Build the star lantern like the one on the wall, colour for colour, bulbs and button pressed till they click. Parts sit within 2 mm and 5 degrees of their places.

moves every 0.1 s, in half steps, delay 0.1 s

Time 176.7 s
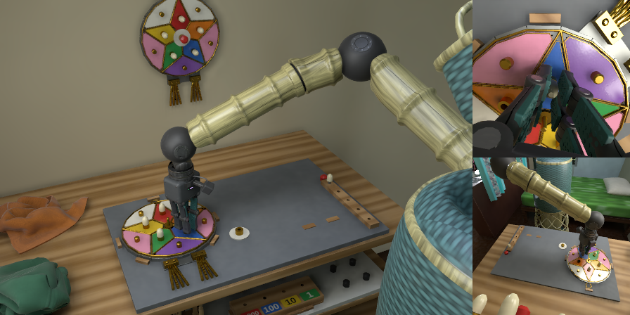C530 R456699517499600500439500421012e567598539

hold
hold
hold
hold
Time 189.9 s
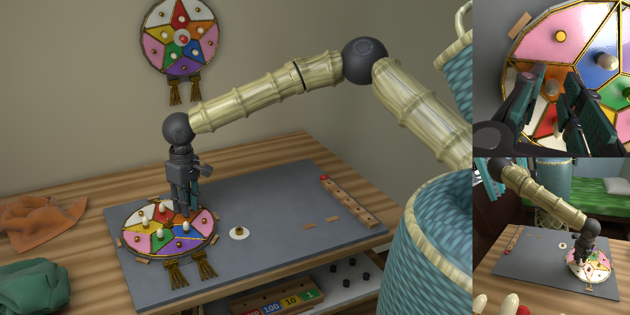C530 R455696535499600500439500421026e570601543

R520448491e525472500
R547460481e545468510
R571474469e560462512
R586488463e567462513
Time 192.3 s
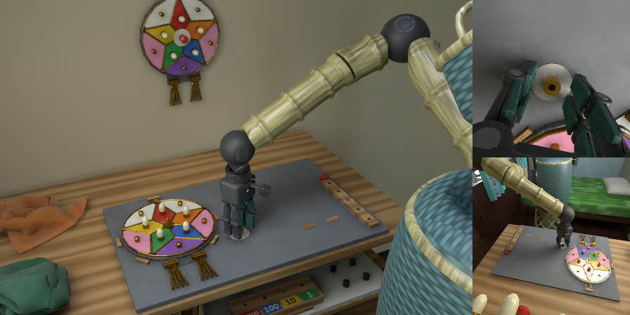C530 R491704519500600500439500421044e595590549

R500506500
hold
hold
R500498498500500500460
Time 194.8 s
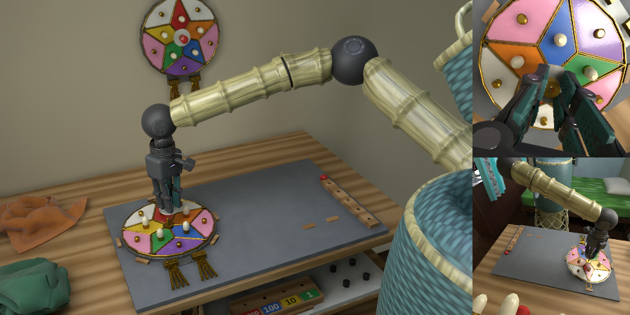C530 R445688525500600500439500421017e561599535

R500500500500500500500
hold
hold
R501510498
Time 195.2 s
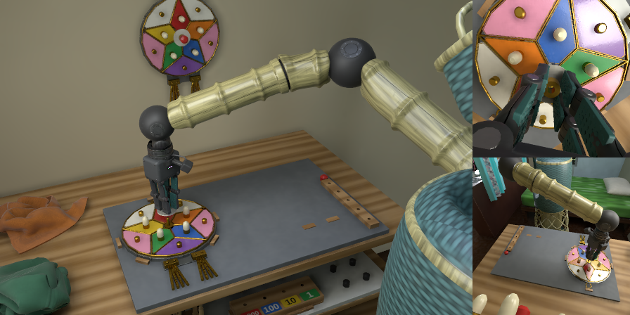C530 R444689525500600500439500421017e560600535

R501518498
R500522498
R498520500
R500520500
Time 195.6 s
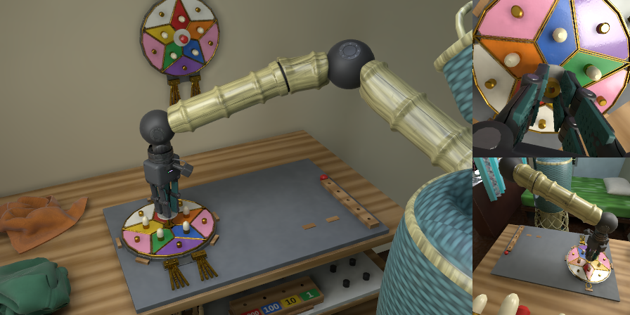C530 R444692525500600500439500421017e560601535

R502518500
R500520500e497512505
R500524500e497516507
R500524500
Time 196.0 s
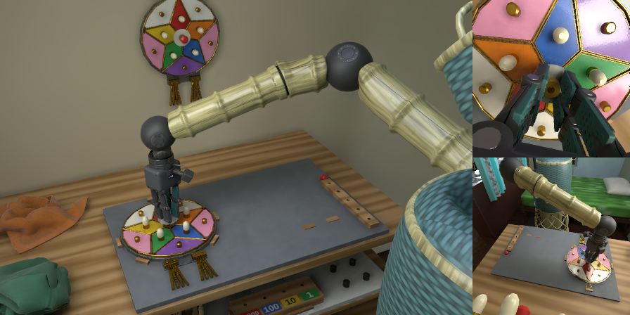C530 R444696525500600500439500421017e559603536

R500520500
R500514500
R500512500
hold
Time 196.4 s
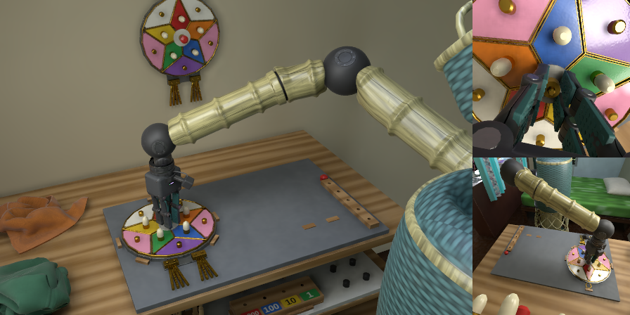C530 R444700525500600500439500421017e558605536

hold
R500506500500500500513
hold
hold
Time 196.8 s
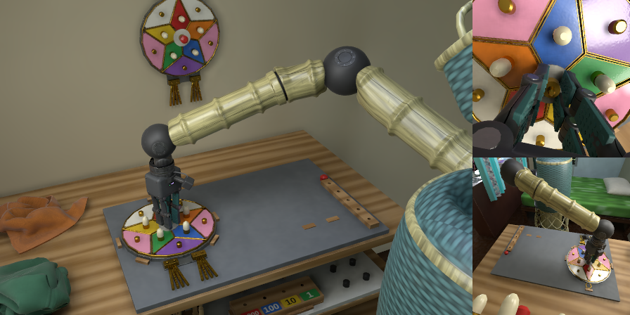C530 R444701525500600500439500421021e558605536

hold
hold
R500502502
hold
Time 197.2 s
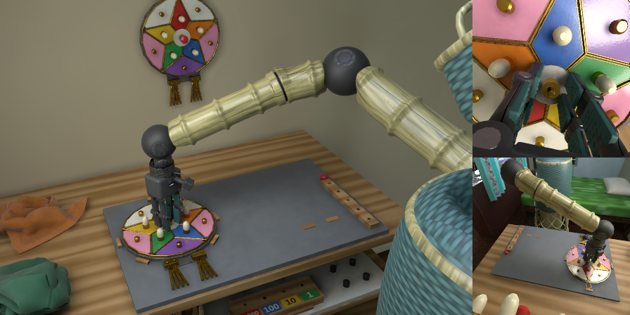C530 R444701525500600500439500421030e558605536

hold
R500484500
R502466501500500500514
R516448508500502500500e524474507
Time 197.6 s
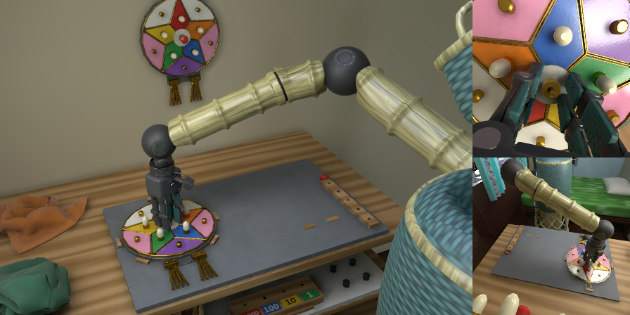C530 R444700525500600500439500421030e558605536

R535446518e541470515
R559454533500504500500e562466526
R578464541500506500500e578466533
R589474547500508500500e586468535
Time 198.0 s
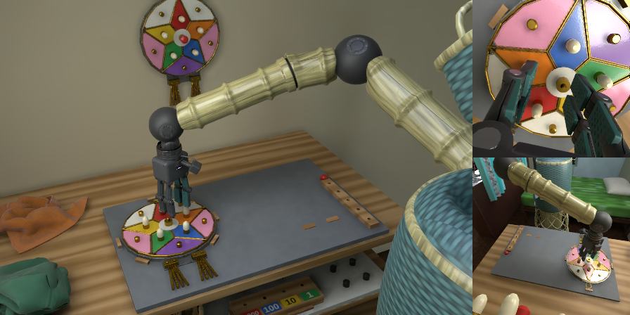C530 R451690529500600501437500422044e567598539

R592482550500510498500e588472533
R593488552498510499500e590478532
R593488552498512500500e592482532
R594492552500512498500e591486528
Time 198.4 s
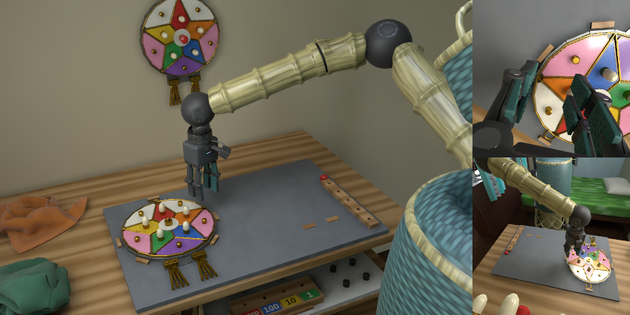C530 R470685540499600500432500426044e586592546

R594494552500512498500e588486522
R592498550500512498500e589490520
R594498552500514498500e589492518
R594498550500514498500e588494514
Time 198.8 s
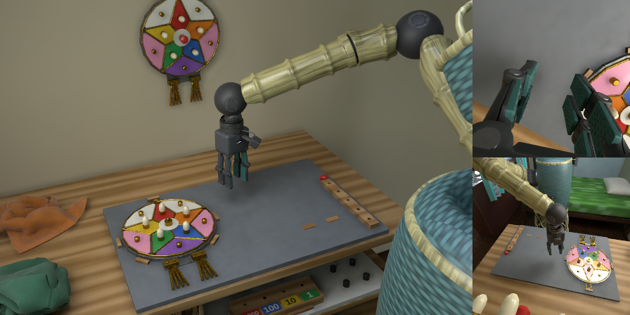C530 R490684551499600500426499433044e606589552

R592500550502514500500e589498512
R590500551502512500500e589502510
R593502552500512498500e588504508
R593504552500512498500e585504504
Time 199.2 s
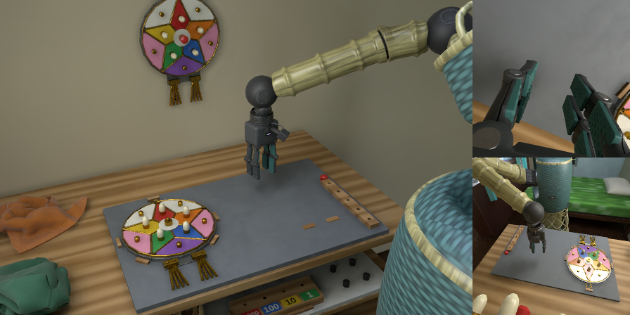C530 R511684562499600501419500441044e626588555

R592506550500512498500e585506502
R592506550500512500500e587512502
R592508550500510500500e584516500
R592514550500510498500e580518498
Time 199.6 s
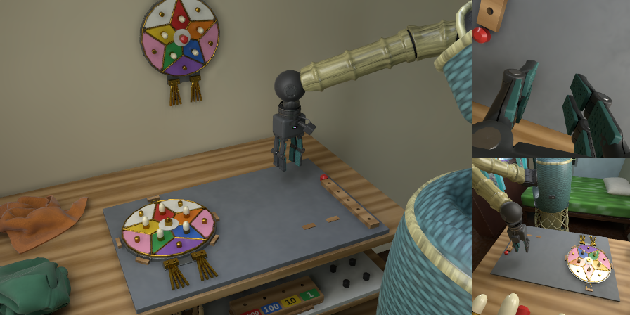C530 R531685574499600500414499449044e645590556

R588518549500510498500e575520497
R578522541501508498500e565522497
R564526534
R545530524500502498500
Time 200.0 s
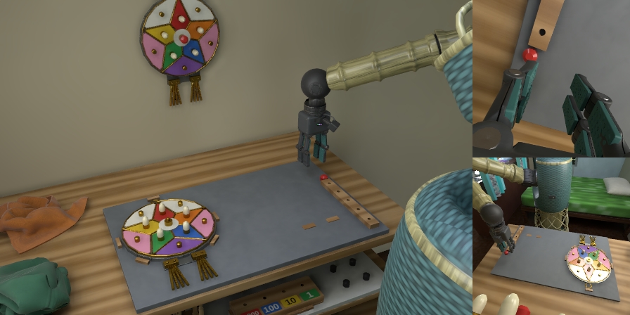C530 R549689584499600500411499455044e661595555

R526530514500502500500
R512520505
hold
hold
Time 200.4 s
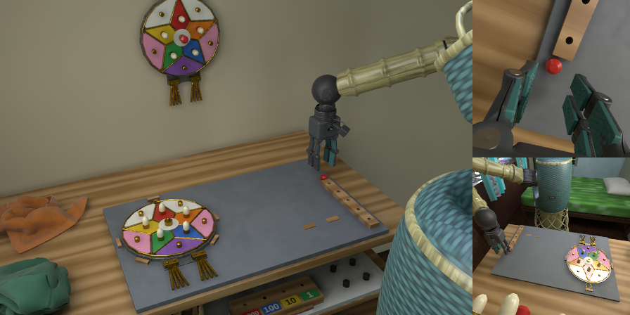C530 R557695588500600500410500456044e666598555

R498498500
R498500500
R500510500
R500520500
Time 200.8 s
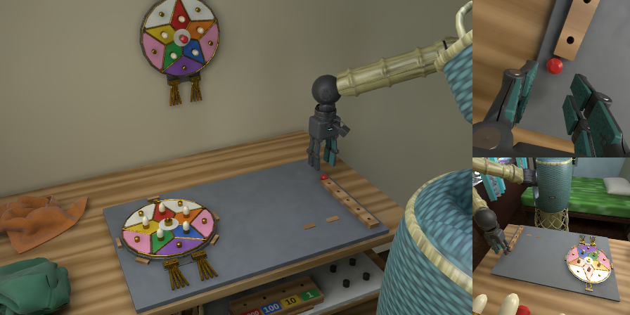C530 R556695588500600500410500456044e666598555

R500530500e496512507
R500534500e496518509
R500532500e496518509
R500528498
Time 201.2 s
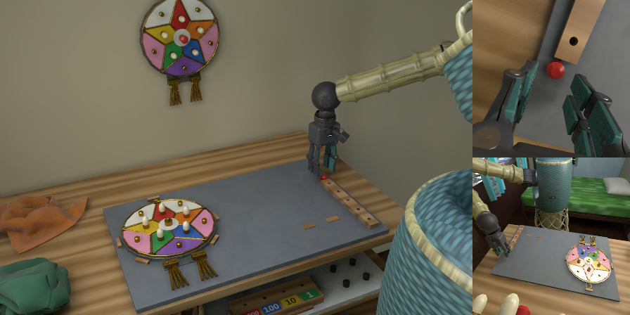C530 R557701588500600500410500456044e665600557

R498518499
R500512498
hold
R500502500
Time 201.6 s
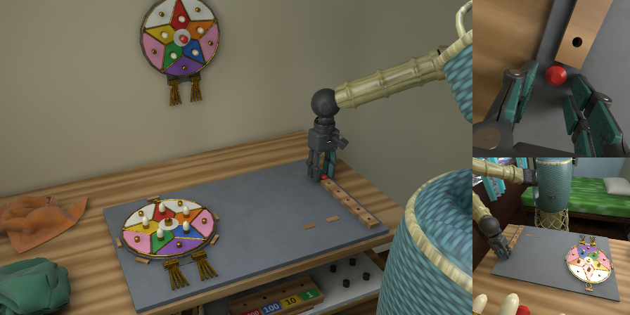C530 R556705588500600500410500456044e664602558

R500500500500500500460
R500500498500500500460
R500498498500500500460
R500498498500500500467
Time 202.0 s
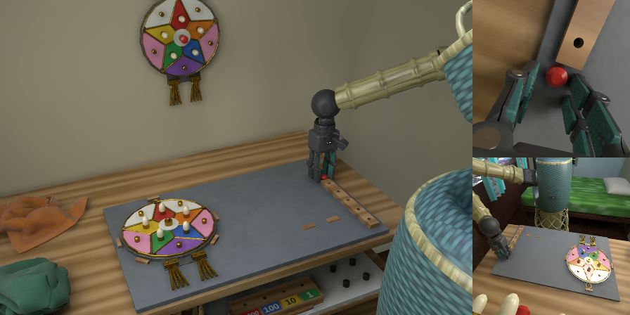C530 R557706588500600500410500456032e664602558

hold
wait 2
R498500500
hold
hold
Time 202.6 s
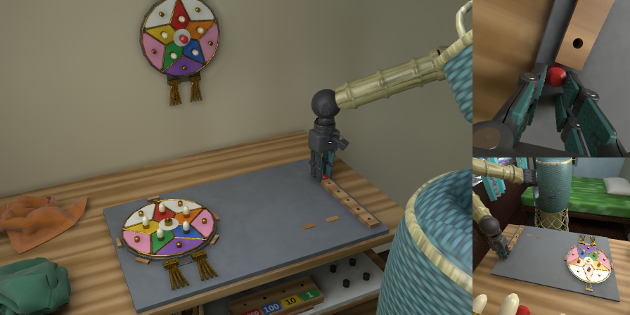C530 R557706588500600500410500456023e664602558

hold
R500480498
R495462497
R481448490e494480493
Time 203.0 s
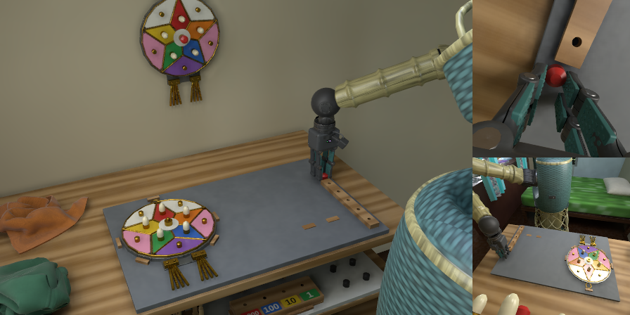C530 R556703588500600500410500456023e664602558

R465444482e478476495
R444448470e458470496
R427454462e440468498
R413462455e426470499
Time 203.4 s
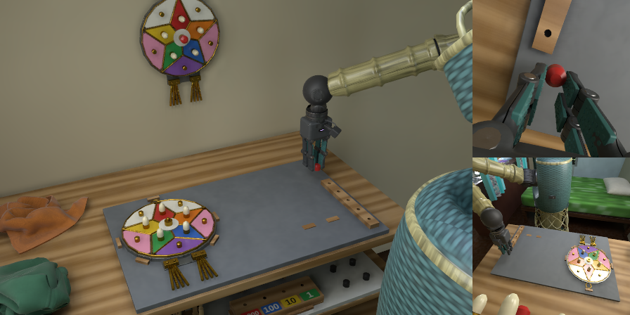C530 R547692583500600500410500456023e660596556

R409472454e419474499
R408480452e418480499
R406484452e415484498
R406488450e413486496
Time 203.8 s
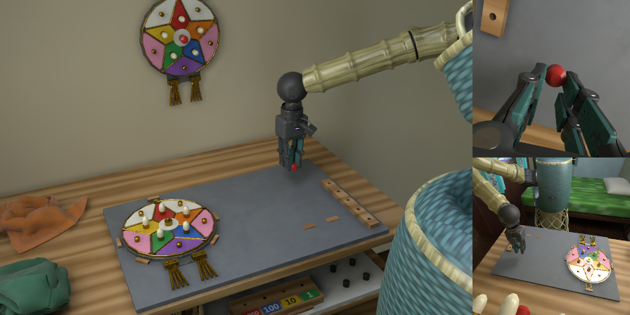C530 R528686573500600500410500456023e643590556

R406492452500500500500e412490494
R406494452e411490490
R406498452e411496488
R406496452e412498486
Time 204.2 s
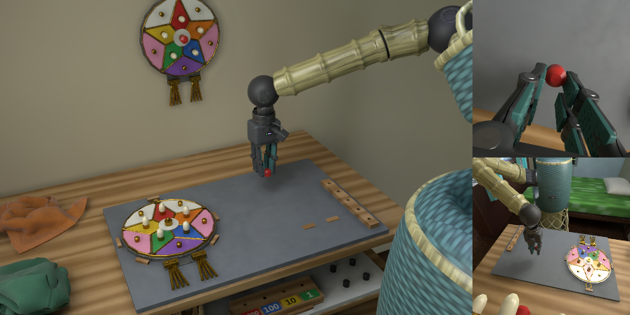C530 R508685563501600500410501456023e624588554

R406498450e412500484
R406500450e411502482
R406500452e411506480
R406500452e412508476
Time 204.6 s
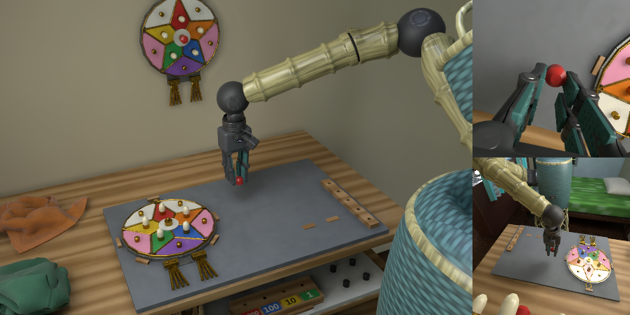C530 R487685552500600500410501456023e604588550

R406502452e412512474
R406502452e413514471
R406502452e414514467
R408504452e414518465
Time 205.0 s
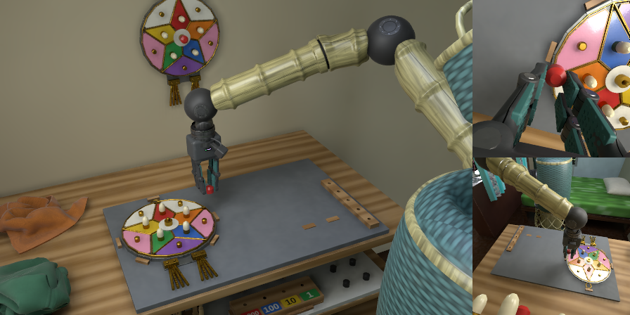C530 R467685542500600500410500456023e584590545

R411504453e417522464
R418506458e426524466
R430510465e437522468
R448510473e451518475
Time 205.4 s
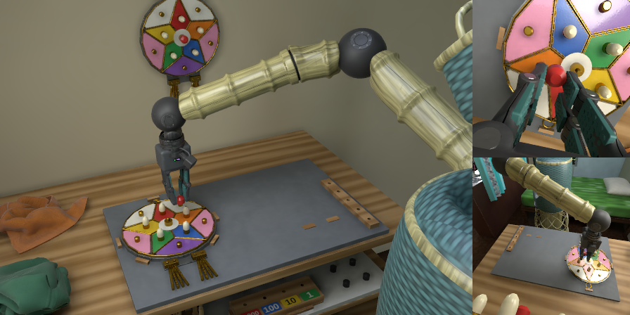C530 R449686532500600500410500456023e566595537

R462512480e465516484
R479508491
hold
hold
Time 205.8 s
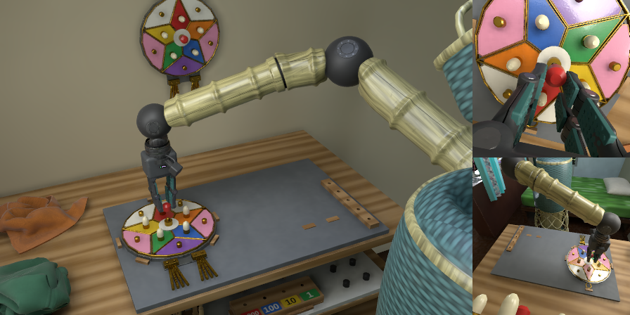C530 R442689528500600500410500455023e558598533

hold
hold
hold
R502512500
R502522500
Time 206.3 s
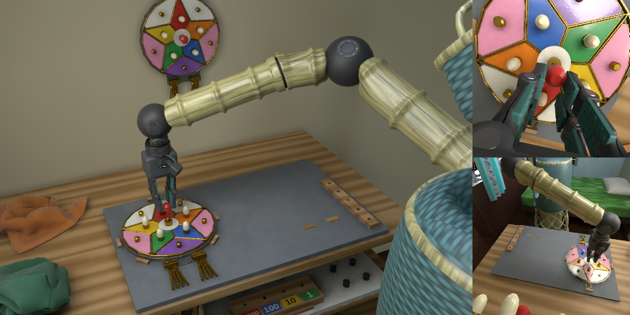C530 R442688529500600500410500455023e558598533

R500528500
R500524498
R500518498
R500514500
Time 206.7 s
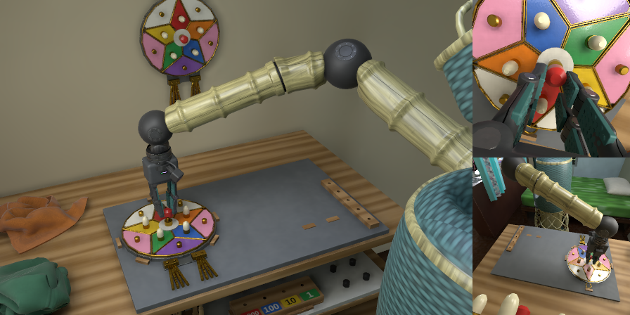C530 R442694529500600500410500455023e557600533

R500514500
R500514500
R500514500
R500510500e499510504
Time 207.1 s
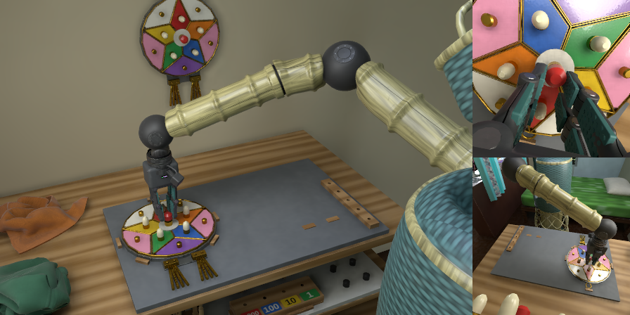C530 R442697528500600500410500456022e557601533

hold
hold
R500504500
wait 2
R500510500
R500516500
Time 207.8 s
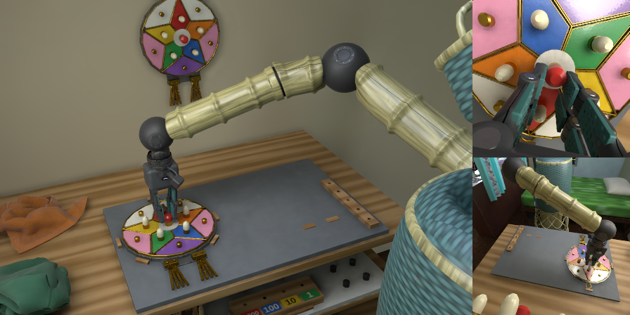C530 R442697528500600500410500456022e557602534

R500524500
R500530500
R502534501
R500536502
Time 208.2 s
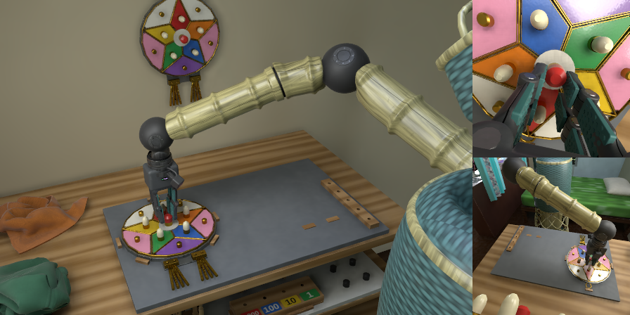C530 R442698528499600499410499456023e557603534

R500536502
R502528501
R502510500
R502496500
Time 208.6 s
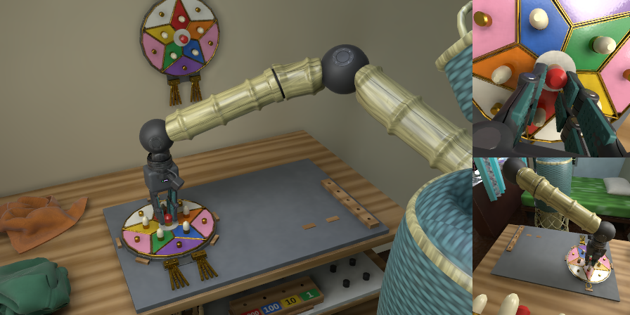C530 R442699528500600499410499456022e556603534

R502492500
hold
hold
hold
R500494502
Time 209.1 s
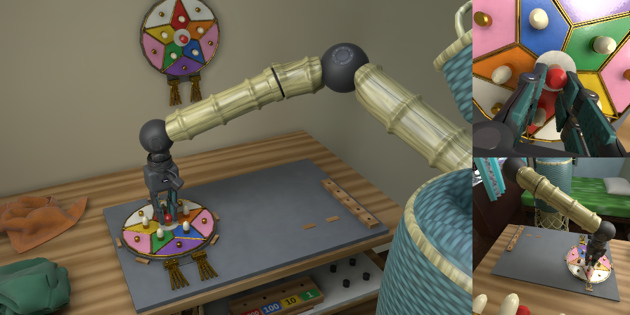C530 R442699528500600500410500456022e557602533

R500496502e503504503
hold
hold
hold
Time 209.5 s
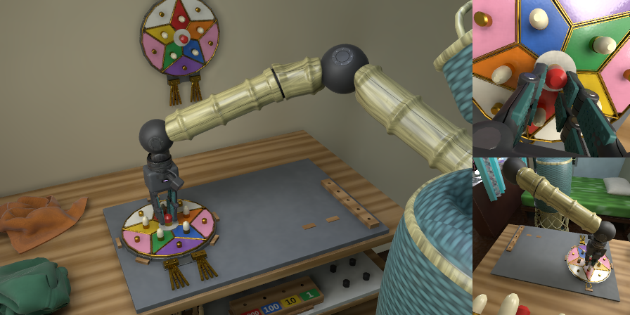C530 R442699528500600500410500456022e557603534

R502496501500500500511
hold
R500496500
hold
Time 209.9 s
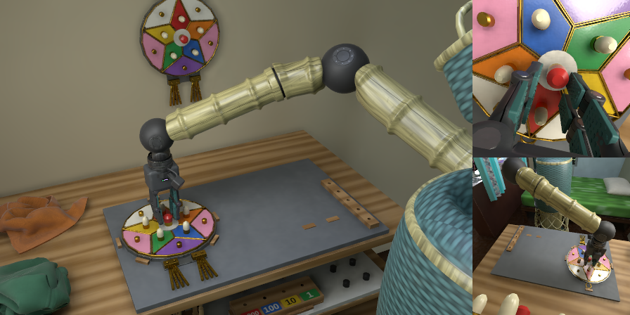C530 R442698529500600500410500456033e557603534

R500490498
R500474500
R500452500
R500436500e511472493
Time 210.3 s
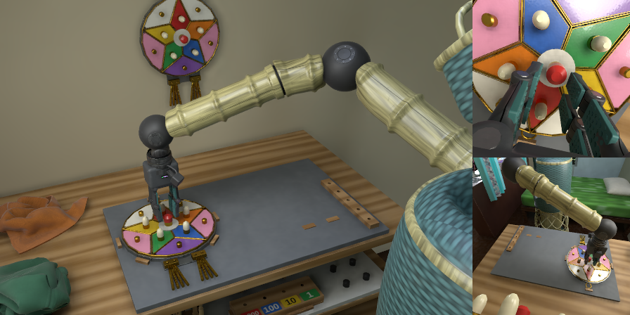C530 R442695529500600500410500456033e557601533

R500422500500500500540e513468493
R500410500500500500540e514464490
R500408500500500500540e513464487
R500418498500500500540e509468486
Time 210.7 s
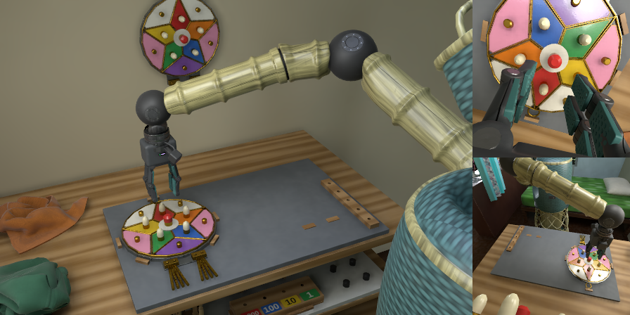C530 R442677529500600500410500456059e560594532

R500436500500500500540e505476488
R500450500e504482493
R500468498
R500486498
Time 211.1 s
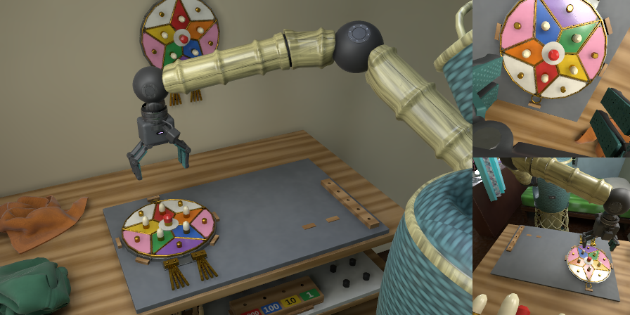C530 R442664529499600500410499456112e562589529

hold
hold
hold
hold
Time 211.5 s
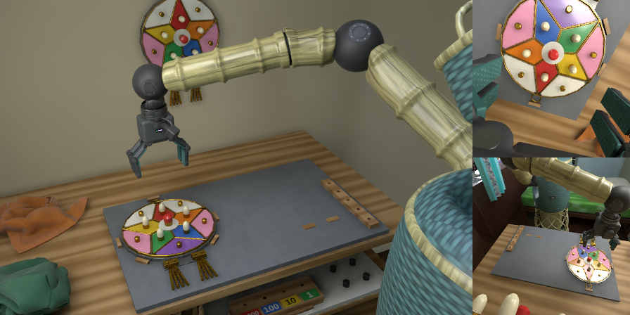C530 R442663528499600500410499456112e562588529

hold
hold
hold
hold
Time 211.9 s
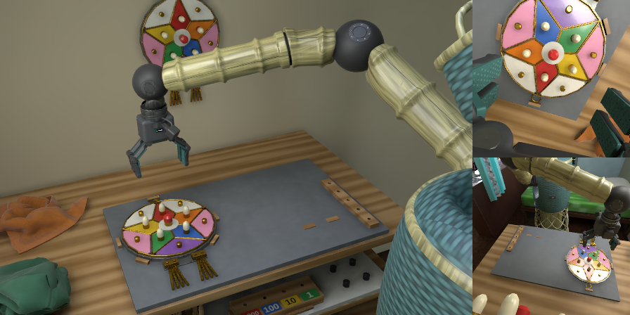C530 R442664528499600500410499456112e562588529

hold
hold
hold
hold
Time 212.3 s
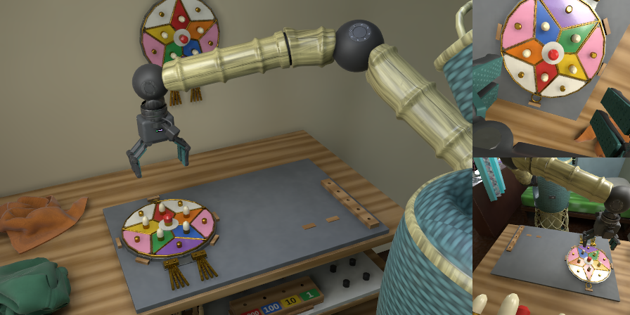C530 R442664528499600500410499456112e562588529

done
